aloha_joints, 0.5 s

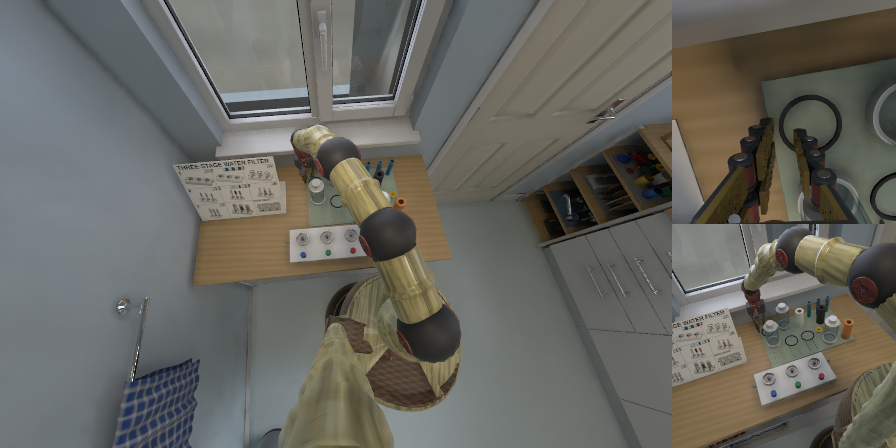R joints -38 66 18 50 0 46 28, 631 473 59, 0 0 -100, 18 -98 0, 20. Torso joints 395. Camera 35 210 1059, 35 7 -93, 20 -98 0
[-0.666, 1.150, 0.319, 0.866, 0.001, 0.802, 0.484, 0.15, 0.395]

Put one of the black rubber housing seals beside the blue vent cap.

[-0.669, 1.221, 0.309, 0.816, 0.001, 0.792, 0.487, 0.15, 0.395]
